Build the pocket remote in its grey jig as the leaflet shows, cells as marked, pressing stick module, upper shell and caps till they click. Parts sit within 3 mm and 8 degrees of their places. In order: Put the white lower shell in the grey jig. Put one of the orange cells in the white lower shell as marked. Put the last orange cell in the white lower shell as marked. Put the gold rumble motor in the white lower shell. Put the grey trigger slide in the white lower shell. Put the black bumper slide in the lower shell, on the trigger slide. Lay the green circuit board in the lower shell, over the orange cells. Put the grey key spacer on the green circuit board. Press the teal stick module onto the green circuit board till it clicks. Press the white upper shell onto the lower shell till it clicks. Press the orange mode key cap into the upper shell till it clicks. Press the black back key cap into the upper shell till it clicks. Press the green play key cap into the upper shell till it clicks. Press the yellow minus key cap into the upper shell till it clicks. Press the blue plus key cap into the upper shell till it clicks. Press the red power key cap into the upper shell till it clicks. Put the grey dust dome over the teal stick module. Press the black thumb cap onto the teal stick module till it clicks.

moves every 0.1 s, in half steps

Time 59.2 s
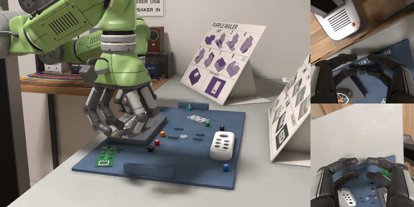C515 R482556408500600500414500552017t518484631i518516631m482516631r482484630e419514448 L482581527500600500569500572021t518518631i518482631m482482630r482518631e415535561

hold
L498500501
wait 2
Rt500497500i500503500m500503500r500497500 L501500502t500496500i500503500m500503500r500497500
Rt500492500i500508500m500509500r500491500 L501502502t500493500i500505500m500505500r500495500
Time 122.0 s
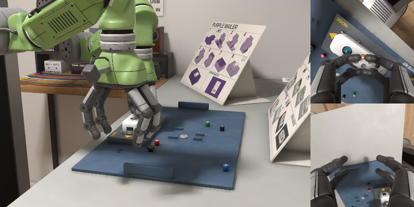C515 R482556409501600500410501544067t519458643i518541643m482541643r482459643e419513448 L488571489500600499468501595006t518512630i518489630m482494629r482506629e438532543

L497504504
L497496504
L499490503
L499486503
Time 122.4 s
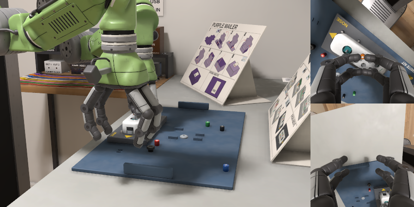C515 R482556408500600500410500544067t519458643i518541643m482541643r482459643e419513448 L488570489500600500468500595006t518511631i518489631m482494629r482506629e438531543

hold
hold
hold
hold
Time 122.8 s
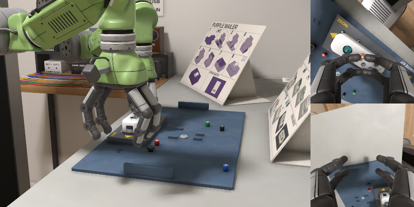C515 R482556408501600500410501544067t519458643i518541643m482541643r482459643e419513448 L488569489500600500468500595006t518511631i518489631m482494629r482506629e438531543

hold
Li500514491
Rt500502497i500498497m500498497r500502497 Lt500493496i500512493m500508495r500492495
Rt500506492i500492489m500492489r500507489e502502499 L498504501t500497499i500505498m500503499r500497499e499492503
Rt500512488i500488488m500488488r500511488 L498510501t500501500i500499500m500499500r500501500
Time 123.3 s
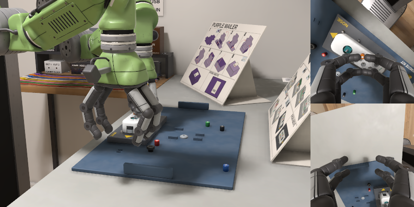C515 R482556408500600500410500544060t519461640i518537639m482537639r482463639e419513448 L488570489500600500468500595006t519511631i518489632m482494630r482506629e438530543

Rt500510491i500489491m500489491r500511491 L498504501
Rt500506495i500490496m500490496r500510496 L499494503t500502500i500497500m500498500r500502500
Rt500503499i500490499m500491499r500509499 L499486503t500504500i500496500m500495500r500505500
Rt500503499i500493500m500495500r500507500 L501482502i500496499m500492500r500507500
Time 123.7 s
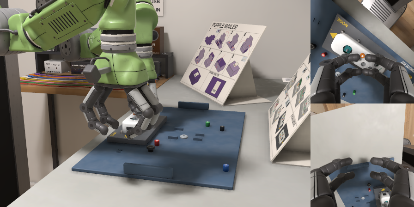C515 R482556408501600500410500544038t519472631i518525630m482525631r482474631e419513448 L488569489500600500468500595009t519512631i518487632m482492630r482508630e438529543

Rt500506500i500495500m500495500r500505500 L516480501
Rt500507500i500496500m500495500r500505500 L538480502r500504501
Rt500504500 L569486501m500498501
Rt500503500 L598494501
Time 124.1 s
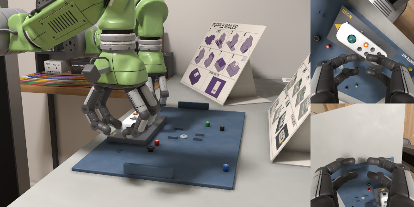C515 R482556408501600500410501544023t519479631i518518630m482518631r482482631e419513448 L497565489500600500468500595015t518515631i518484631m482485630r482515630e443527539

Rt500504500 L613502500
Rt500500499i500498499m500498499r500502499 L620508502
Rt500504497i500492496m500492496r500508496 L620512502
Rt500501500i500499500m500499500r500501500 L618514502499498498500
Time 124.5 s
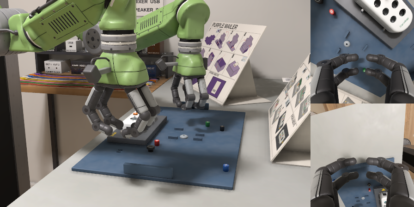C515 R482556408501600500410501544020t519481630i518516630m482516630r482484630e419513448 L519567489499600501468499595015t518516631i518484631m482485631r482515631e461523531

Rt500505499i500495498m500495498r500505498 L606516501
Rt500500501i500504502m500504502r500496502 L593518501
Rt500500501 L569518501
Ri500504502 L545514501
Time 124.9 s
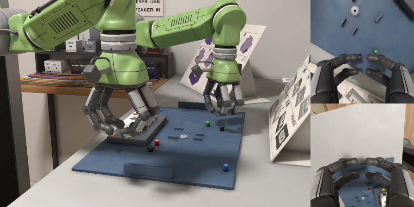C515 R482556408501600500410501544016t519484630i518515630m482515630r482485630e418513448 L542571489498600501467499594015t519516631i518484631m482485631r482515631e476516527

L522510501
L507506501
hold
hold
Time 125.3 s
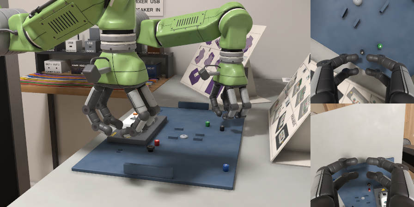C515 R482556408501600500410501544017t519483631i518517630m482517630r482483630e418513448 L546573489499600500467499594015t518516631i518484631m482485631r482515631e479515526

L499500503
hold
hold
L498498501
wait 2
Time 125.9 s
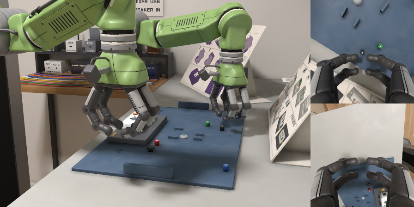C515 R482556408501600500410500544017t519483631i518517630m482517630r482483630e418513448 L546573489500600500467500594015t518516631i518484631m482485631r482515631e478515526

hold
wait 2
L498508501
L498518501499498498500
L497524504
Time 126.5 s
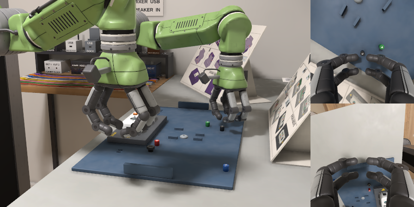C515 R482556408501600500410500544017t519483631i518517630m482517630r482483630e418513448 L546576489500600500466500594015t518516631i518484631m482485631r482515631e478516526

L497522504
L499512503
L498504501
L496502502
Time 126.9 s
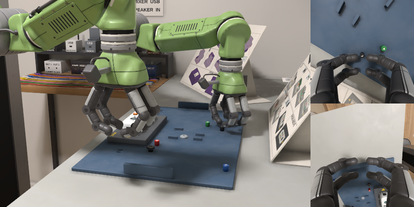C515 R482556408501600500410500544017t519483631i518517630m482517630r482483630e418513448 L546579489501600500466500594015t519516631i518484631m482485631r482515631e478517527

L496504502
hold
hold
hold
L501500502t500494500i500505500m500505500r500495500
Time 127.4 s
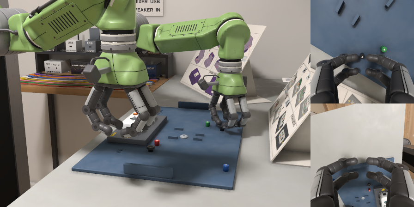C515 R482556408501600500410500544017t519483631i518517630m482517630r482483630e418513448 L546579489501600500466500594015t518515631i518484631m482485631r482515631e478517527

hold
Li500505500m500505500r500495500
Lt500496500i500505500m500505500r500495500
Lt500501500i500500499m500505500r500495500
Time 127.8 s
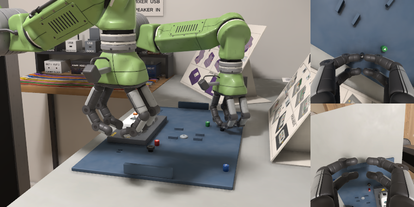C515 R482556408501600500410500544017t519483631i518517630m482517630r482483630e418513448 L546579489501600500466500594006t519510632i518488632m482491631r482509631e478517527

Lt500501499i500500499m500505500r500495500
Lt500498497i500504497m500502498r500498498
Lt500494496i500509496m500506495r500494495
Lt500492496i500513494m500510493r500490493
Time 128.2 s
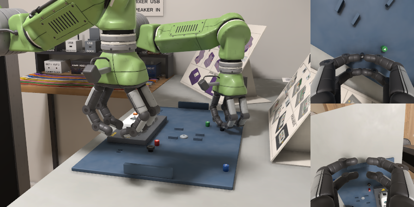C515 R482556408501600500410500544017t519483631i518517630m482517630r482483630e418513448 L546580489501600500466500594006t519510631i518488631m482494629r482506629e478517527

Li500514493
L498494501t500492495
L496488502t500491495
L487476501500506500500
